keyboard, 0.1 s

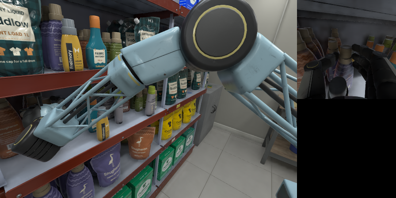R -409 257 537, -52 4 85, 86 1 52, 37, tips 0 -34 176, 30 23 178, 0 26 178, -30 31 178. Base. Camera 444, 2 35 94, 100 -6 0

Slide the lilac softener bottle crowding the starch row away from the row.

> a3 r1 s4 q2 x15
